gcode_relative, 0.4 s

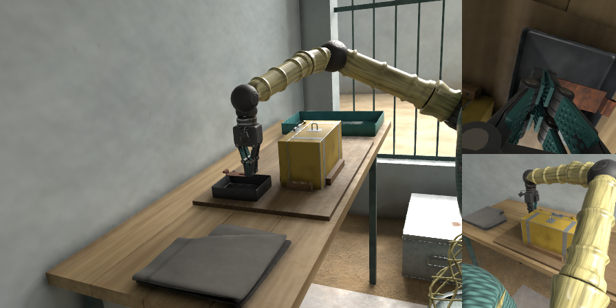R 859 -44 100, 0 0 -100, 89 -45 0, 1. Base. Camera 885 1210 529, 3 -96 -28, -100 0 -10

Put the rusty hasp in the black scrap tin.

G91 G1 X-0.4 Y-1.8 Z-18.2 A0.0 B0.0 C0.0 S0.0
